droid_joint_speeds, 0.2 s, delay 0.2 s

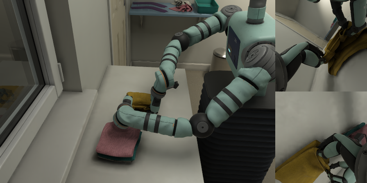R joints 88 -8 -76 56 88 -98 12, 458 151 844, 34 -61 -71, 4 77 -64, 1, tips 13 34 104, 17 47 105, 4 46 105. L joints 43 29 -12 62 130 -90 -66, 567 145 844, 18 -55 -81, 4 83 -56, 0, tips 13 -37 102, 18 -50 105, 3 -48 104. Torso joints 231. Base. Camera 450 1002 1542, 6 -81 -58, -100 -8 1

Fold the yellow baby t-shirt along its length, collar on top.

[0.00, 0.00, 0.00, -0.01, -0.01, 0.01, -0.01, 1.00, 0.000, 0.000, 0.000, 0.000, 0.000, 0.000, 0.000, 0.000, 0.000, 0.00, 0.00, 0.00, -0.01, 0.00, 0.00, -0.01, 1.00, 0.000, 0.000, 0.000, 0.000, 0.000, 0.000, 0.000, 0.000, 0.000, 0.000, 0.000, 0.000, 0.00]
